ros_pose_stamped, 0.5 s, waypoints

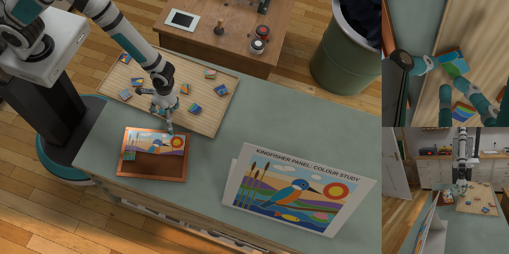R 582 19 54, 0 0 -100, 62 78 0, 29, tips 0 -28 146, 112 -36 129, 11 16 147, -12 16 147, -112 -36 129. Base. Camera 842 -515 1113, -11 42 -90, 94 34 4
pose: {position: {x: 0.5825, y: 0.0191, z: 0.0543}, orientation: {x: -0.331, y: -0.944, z: -0.002, w: 0.002}}
gripper: {position: 0.0292}
thumb: {thumb_x: 0.0000, thumb_y: -0.0284, thumb_z: 0.1464}
index: {index_x: 0.1121, index_y: -0.0360, index_z: 0.1295}
middle: {middle_x: 0.0115, middle_y: 0.0158, middle_z: 0.1466}
ring: {ring_x: -0.0116, ring_y: 0.0161, ring_z: 0.1468}
little: {little_x: -0.1120, little_y: -0.0361, little_z: 0.1293}
base: {forward: 0.0000, left: 0.0000, turn_left: 0.000}

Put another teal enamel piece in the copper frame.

pose: {position: {x: 0.5770, y: 0.0287, z: 0.0516}, orientation: {x: 0.120, y: -0.993, z: -0.002, w: 0.000}}
gripper: {position: 0.0297}
thumb: {thumb_x: 0.0000, thumb_y: -0.0281, thumb_z: 0.1471}
index: {index_x: 0.1120, index_y: -0.0359, index_z: 0.1295}
middle: {middle_x: 0.0116, middle_y: 0.0169, middle_z: 0.1469}
ring: {ring_x: -0.0118, ring_y: 0.0164, ring_z: 0.1469}
base: {forward: 0.0000, left: -0.0002, turn_left: 0.000}
